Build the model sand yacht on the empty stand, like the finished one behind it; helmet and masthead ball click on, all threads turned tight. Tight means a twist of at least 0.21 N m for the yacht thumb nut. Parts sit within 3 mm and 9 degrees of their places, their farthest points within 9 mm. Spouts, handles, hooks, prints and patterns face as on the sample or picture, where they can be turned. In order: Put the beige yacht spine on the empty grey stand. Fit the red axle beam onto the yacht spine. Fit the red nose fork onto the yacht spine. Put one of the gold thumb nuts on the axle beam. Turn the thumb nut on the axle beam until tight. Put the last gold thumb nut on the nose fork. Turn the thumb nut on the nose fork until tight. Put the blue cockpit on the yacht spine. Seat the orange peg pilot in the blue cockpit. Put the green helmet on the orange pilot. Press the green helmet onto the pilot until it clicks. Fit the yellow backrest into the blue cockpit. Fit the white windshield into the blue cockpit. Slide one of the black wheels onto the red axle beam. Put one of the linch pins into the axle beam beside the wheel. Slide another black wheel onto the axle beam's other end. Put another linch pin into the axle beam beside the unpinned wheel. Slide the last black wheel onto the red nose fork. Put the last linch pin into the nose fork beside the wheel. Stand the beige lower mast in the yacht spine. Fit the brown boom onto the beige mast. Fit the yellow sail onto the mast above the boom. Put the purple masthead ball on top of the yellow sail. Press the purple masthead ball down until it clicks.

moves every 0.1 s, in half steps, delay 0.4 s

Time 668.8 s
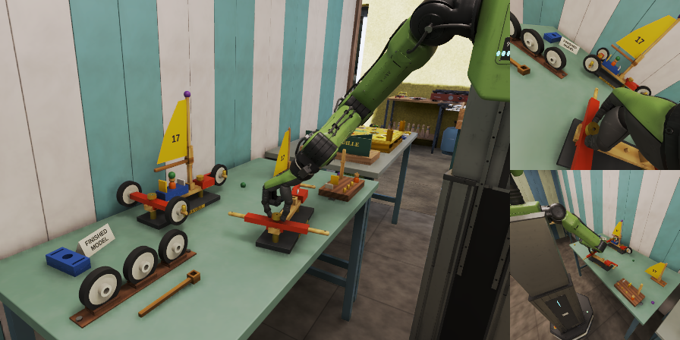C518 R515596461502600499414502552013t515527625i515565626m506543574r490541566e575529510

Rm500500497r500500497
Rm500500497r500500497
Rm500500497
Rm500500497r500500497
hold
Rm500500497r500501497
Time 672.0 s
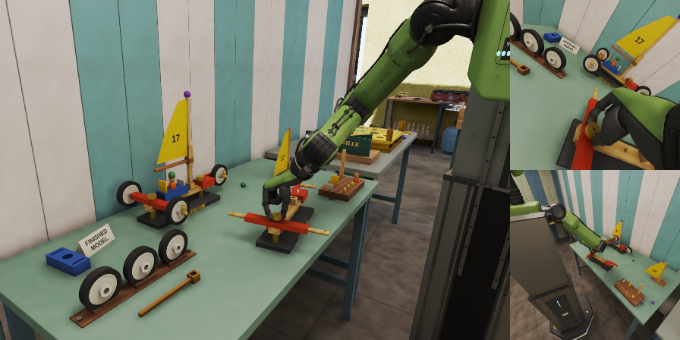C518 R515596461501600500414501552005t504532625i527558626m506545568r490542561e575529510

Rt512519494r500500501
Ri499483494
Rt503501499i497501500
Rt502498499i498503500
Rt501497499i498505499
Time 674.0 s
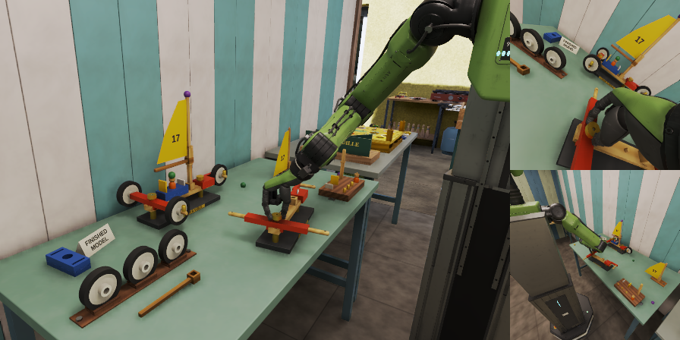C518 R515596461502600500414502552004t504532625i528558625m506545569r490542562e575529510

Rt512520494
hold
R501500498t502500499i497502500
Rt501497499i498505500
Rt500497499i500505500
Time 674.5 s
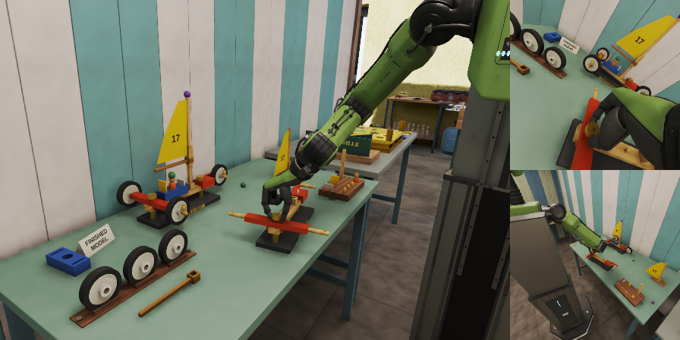C518 R515596461502600500414502552011t511527625i520562625m506545569r490542562e575529510

Rt495499500i505502500
Rt489502500i511498500
Rt486506500i514494500
Rt489508500i511492500
Rt498510500i503491499
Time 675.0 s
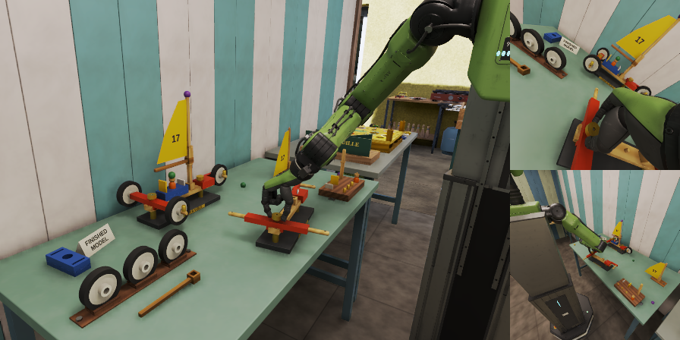C518 R515596461502600500414502552016t515524624i516567625m506545569r490542562e575529510

Rt507514499i494486496
Rt513517498i491483494
Rt515512499i492486495
Ri493487495
Rt515512497i493487494
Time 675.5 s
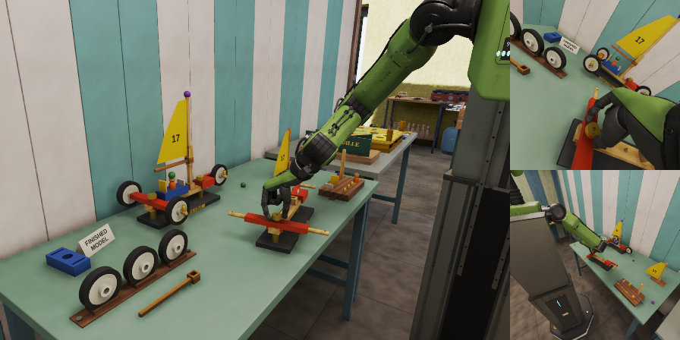C518 R515596461502600500414502552006t500531625i531559625m506545569r490542562e575529510

Rt515513496i493486493
Rt515515495i493485493
Rt515516495i493485493
Rt514518494
Rt513519494i496483493
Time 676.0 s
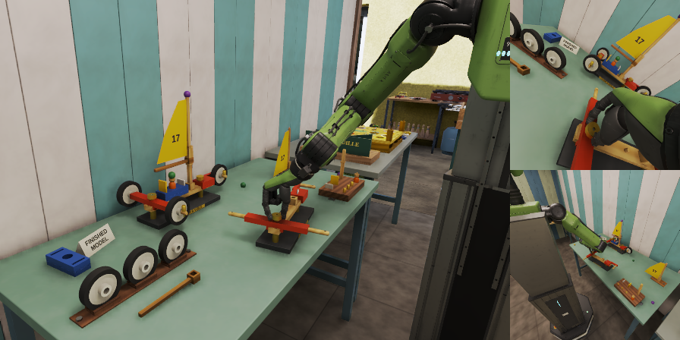C518 R515596461502600500414502552005t504532625i527559626m506545569r490542562e575529510

hold
Rt503501500i496501500
Rt501498500i498504500
Rt501497500i499505500
Rt498498499i503503499
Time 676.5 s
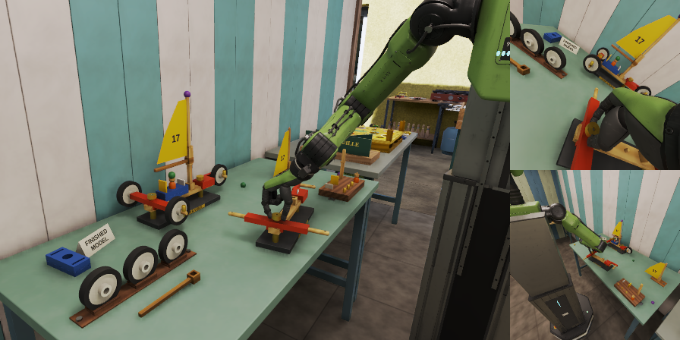C518 R515596461502600500414502552011t511527625i520562626m506545569r490542562e575529510

Rt491501499i509500500
Rt486505499i513495500
Rt486507500i513493500
Rt494509500i506492499
Rt504512500i498488498
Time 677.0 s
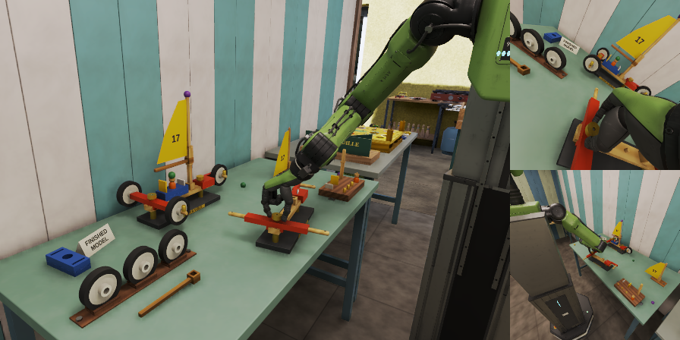C518 R515596461502600500414502552018t514523625i516567625m506545569r490542562e575529510

Rt512517498i492484495
Rt514517497i492483494
Rt516512499i493486495
Rt516511498i493487494
Rt516512497i492486494
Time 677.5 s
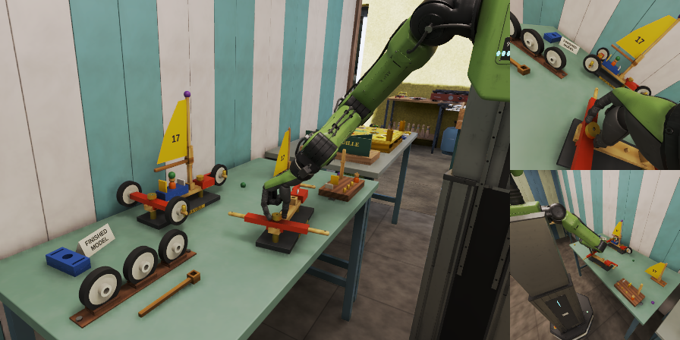C518 R515596461502600500414502552006t499531625i531560625m506545569r490542562e575529510

Ri492486493
Rt515515495i492485493
Rt516517495
Rt515518494i495484493
Rt513520494
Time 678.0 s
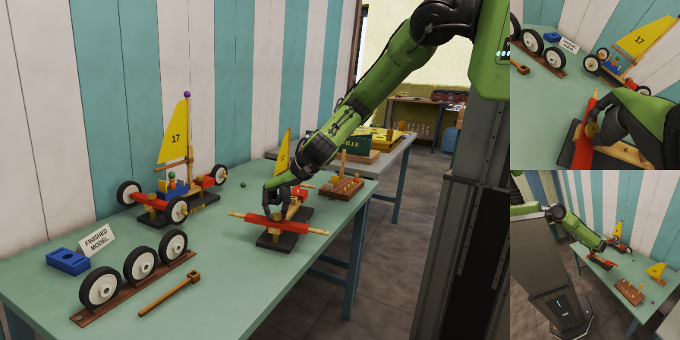C518 R515596461502600499414502552005t504532625i528559625m506545569r490542562e575529510

hold
Rt502499500i497502500
Rt499496499i498505500
Rt498497499i501504500
Rt493499500i506501500
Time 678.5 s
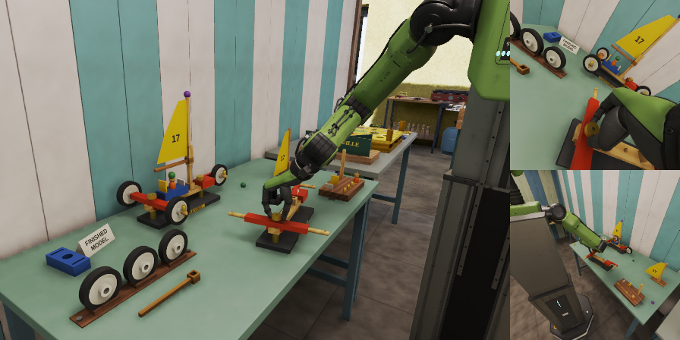C518 R515596462502600500414502552012t513527625i518563625m506545569r490542562e575529510

Rt488503500i512497500
Rt485507500i513494500
Rt490508500i509493500
Rt500511499i501490498
Rt510515499i494485496
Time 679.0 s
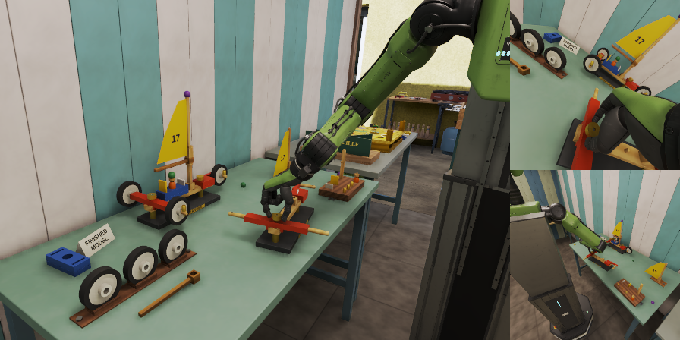C518 R515596461502600499414502552017t513524625i518567625m506545569r490542562e575529510

Rt514517497i492483494
Rt516511499i493487495
hold
Rt515512497i492487494
Rt514514496
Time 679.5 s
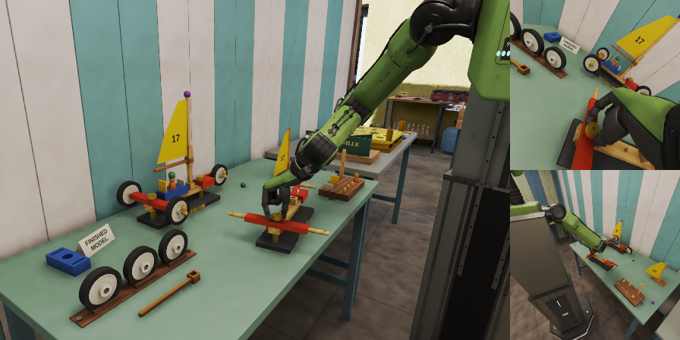C518 R515596461502600500414502552003t501534625i529557625m506545569r490542562e575529510

Rt514515495i493485493
Rt513517494i494485493
Rt513518494
Ri496483493
Rt510520494i498483494
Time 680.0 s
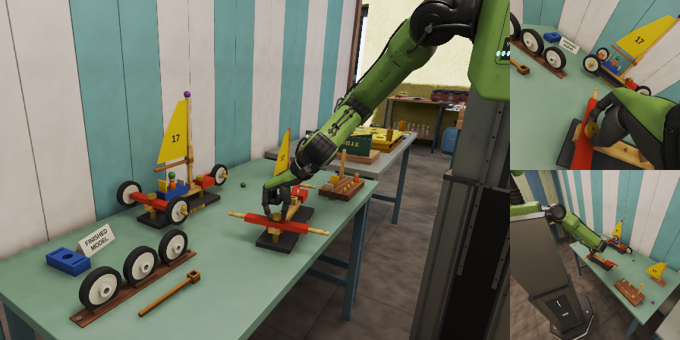C518 R515596462501600500414502552007t506530625i526560626m506545569r490542562e575529510

Rt502500500i496502500
Rt500497499i499505500
Rt499496499i500505500
Rt496498500i505503500
Rt490501500i510499500
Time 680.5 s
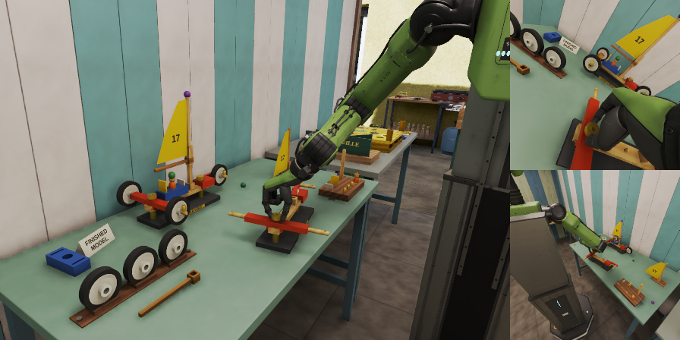C518 R515596462502600500414502552011t515527625i516562625m506545569r490542562e575529510

Rt486505500i514495500
Rt487508500i512493500
Rt495509500i504491499
Rt506514499i496487497
Rt513517497i491483494
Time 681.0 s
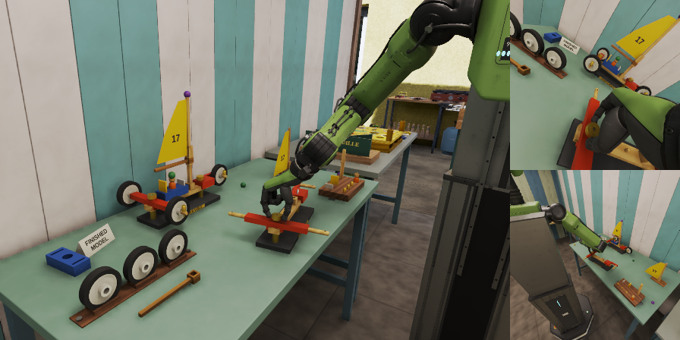C518 R515596461502600499414502552018t513523625i518567625m506545569r490542562e575529510

Rt516511498i492487495
hold
Rt515511498
Rt514514497i494487494
Rt514515496i494486494
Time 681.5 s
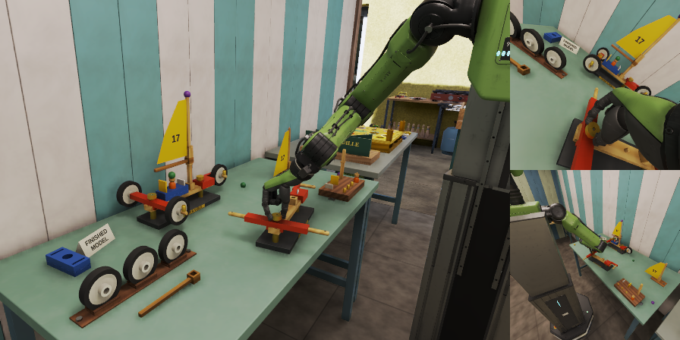C518 R515596461502600500414502552002t501534625i529557625m506545569r490542562e575529510

Rt514516495i493485493
Rt513518494
Rt513519494
Ri499483494
Rt503501499i497501500
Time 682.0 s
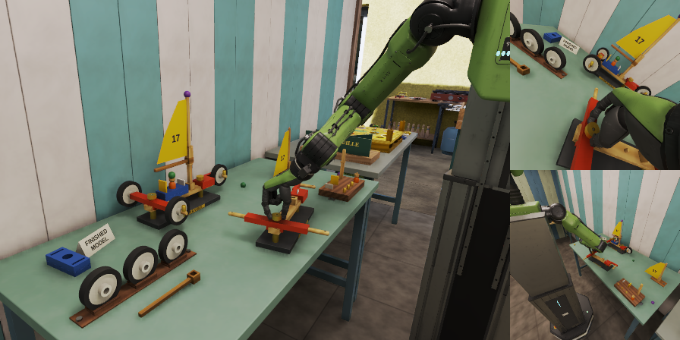C518 R515596461502600500414502552008t506530625i525560625m506545569r490542562e575529510

Rt501498499i497503500
Rt501497499i499505499
Rt498498500i502503500
Rt492500500i508501500
Rt487504500i513497500
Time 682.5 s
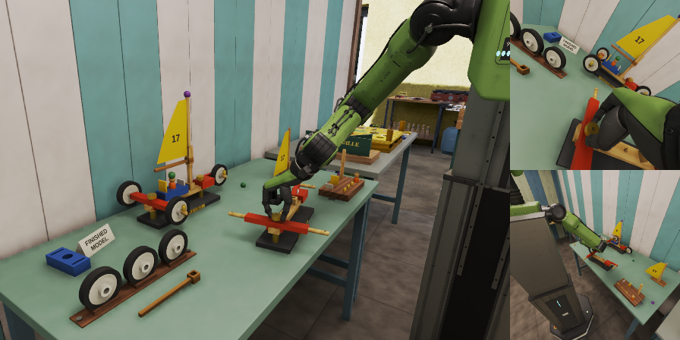C518 R515596462502600500414502552012t515526625i516563626m506545569r490542562e575529510

Rt486507500i513493500
Rt492508500i508492500
Rt502511499i499489498
Rt511516498i493485495
Rt514517497i491483493
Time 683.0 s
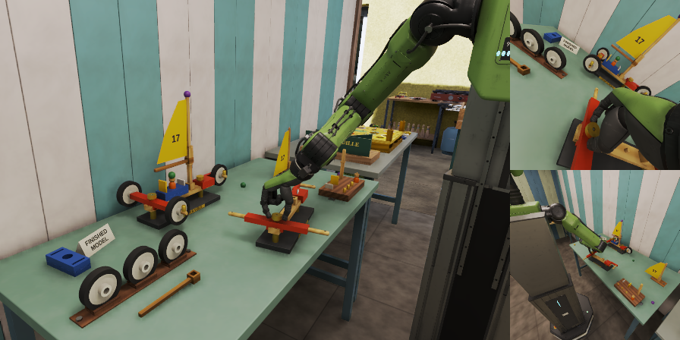C518 R515596461502600500414502552016t507525625i523566625m506545569r490542562e575529510

Rt515511499i492487495
hold
Rt515512497i493487494
Rt515514496i494486493
Rt515516495i494485493
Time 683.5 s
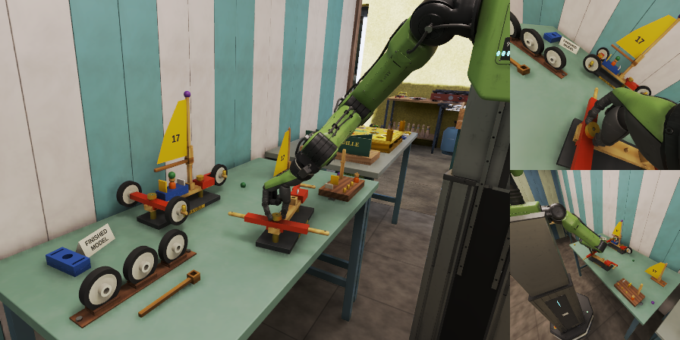C518 R515596461502600500414502552002t502533625i529557625m506545569r490542562e575529510

Ri494484493
Rt513518494i495484493
Rt512519494
Ri499482494
Rt503499499i497502500
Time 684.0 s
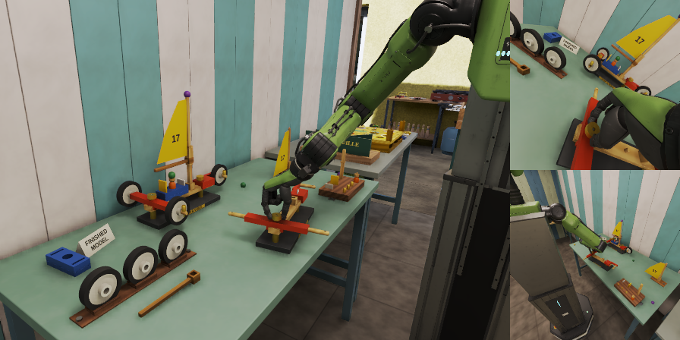C518 R515596461502600500414502552009t507529625i524561625m506545569r490542562e575529510

Rt502497499i498505500
Rt500497500i500504500
Rt494499500i505502500
Rt488502500i511498500
Rt485506500i513494500
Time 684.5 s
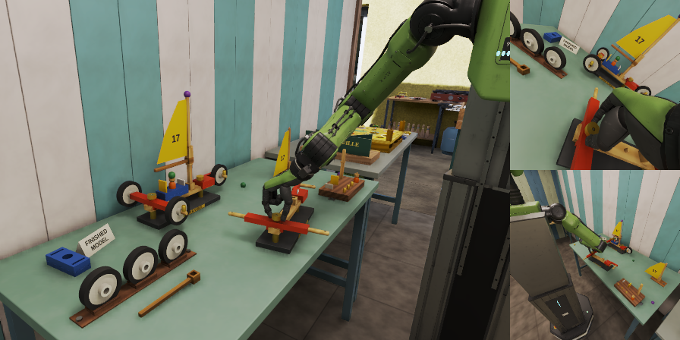C518 R515596461502600500414502552013t515526625i516564626m506545569r490542562e575529510

Rt489508500i510492500
Rt498510500i503491499
Rt508514499i495487496
Rt513517497i491483494
Rt516512499i492486495
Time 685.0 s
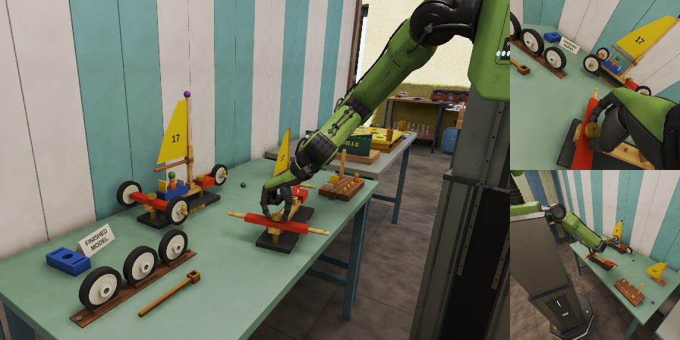C518 R515596461502600500414502552014t504526625i526565626m506545569r490542562e575529510

Rt515511498i493487495
Rt515512498
Rt515514496i494486493
Ri494485493
Rt515517495
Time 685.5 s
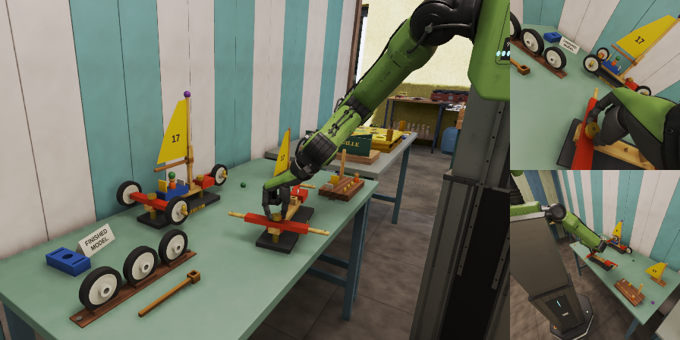C518 R515596461502600499414502552003t502533625i528558626m506545569r490542562e575529510

Rt514518494i495484493
hold
Rt512520493
Rt504501500i497501500
Rt502498500i498503500
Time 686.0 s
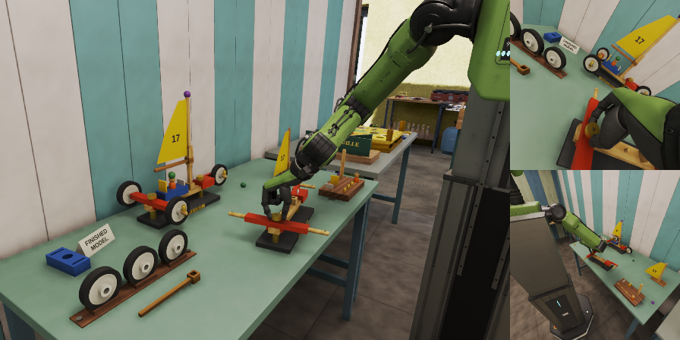C518 R515596461502600500414502552010t508528625i522561626m506545569r490542562e575529510

Rt501497500i499504500
Rt498498499i503503499
Rt491501499i509500499
Rt486505500i513496500
Rt486507500i513493500
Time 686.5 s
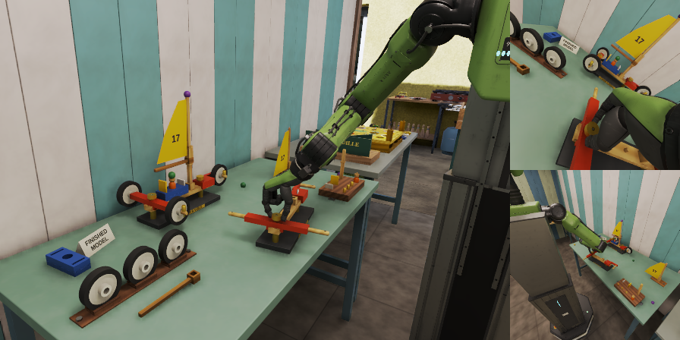C518 R515596462502600500414502552015t514525625i516565626m506545569r490542562e575529510

Rt494509500i506492500
Rt504513499i498488498
Rt512516498i492484495
Rt514517497i491483494
Rt515512499i492487495
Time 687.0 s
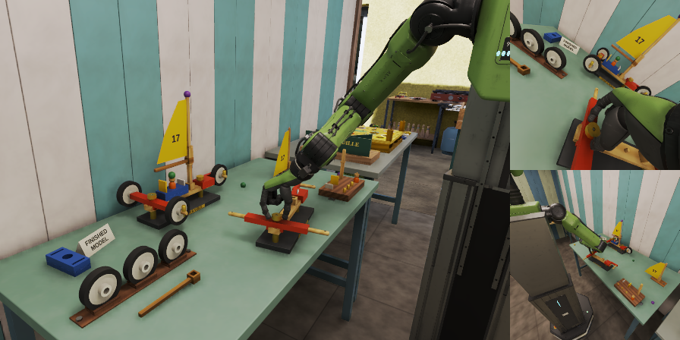C518 R515596461502600499414502552012t501527625i529564625m506545569r490542562e575529510

Rt515512498
Rt516513497i493486494
Rt515515496i493485493
Rt515516495
Rt515518494i494484493
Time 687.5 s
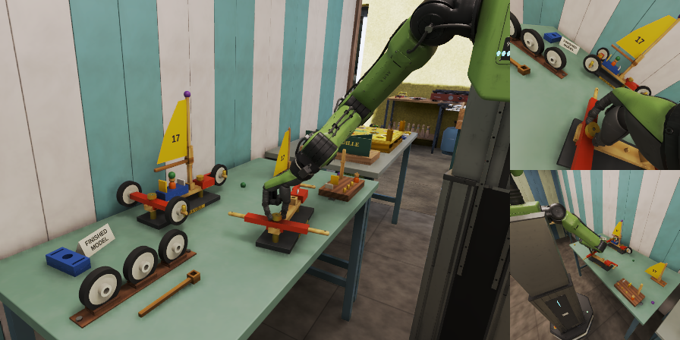C518 R515596461502600499414502552004t502532625i528558626m506545569r490542562e575529510

hold
Rt511520493i497482493
hold
Rt499499499i498502499
Rt498496500i500505500
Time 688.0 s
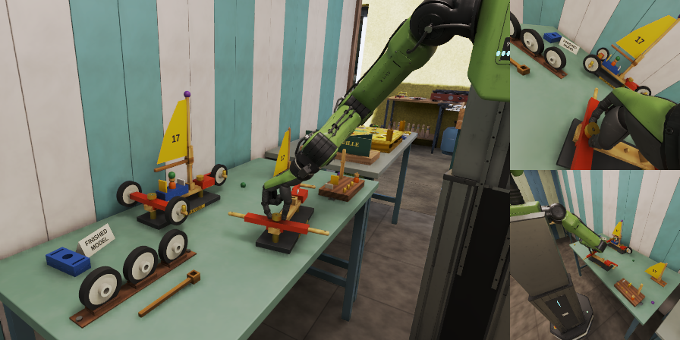C518 R515596461502600500414502552011t510528625i521562626m506545569r490542562e575529510

Rt496497500i502505500
Rt492499500i507502500
Rt487503500i512498500
Rt485507500i513494500
Rt490508500i509492500
